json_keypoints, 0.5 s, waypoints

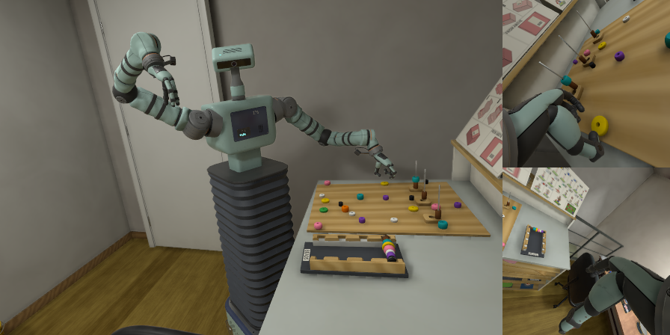R 339 -421 513, 0 0 -100, 100 0 0, 81, tips 13 -10 103, 18 89 104, 3 90 105. L 433 450 40, 0 0 -100, -100 -9 0, 26, tips 13 -13 91, 13 -66 91, 5 -37 62. Base. Camera 1289 -704 565, -84 47 -29, 52 85 -13
{"right": {"points": [338.5, -421.2, 633.3, 288.4, -420.9, 513.1, 389.0, -421.0, 513.4], "thumb": [12.6, -10.3, 103.3], "index": [17.8, 89.0, 104.3], "middle": [3.4, 89.6, 105.3]}, "left": {"points": [433.7, 449.8, 160.2, 410.6, 447.8, 40.3, 456.1, 451.7, 40.1], "thumb": [13.5, -13.2, 90.6], "index": [13.1, -66.2, 91.2], "middle": [5.0, -36.8, 62.3]}, "base": [0.0, 0.0, 0.000]}

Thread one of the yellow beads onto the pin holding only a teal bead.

{"right": {"points": [338.1, -421.4, 633.3, 288.0, -421.1, 513.2, 388.6, -421.2, 513.4]}, "left": {"points": [433.4, 449.0, 132.5, 410.5, 447.0, 12.6, 455.6, 450.9, 12.5], "thumb": [13.4, -13.7, 90.6], "index": [13.0, -64.8, 91.2], "middle": [5.0, -36.9, 61.7]}, "base": [-0.1, 0.0, -0.001]}
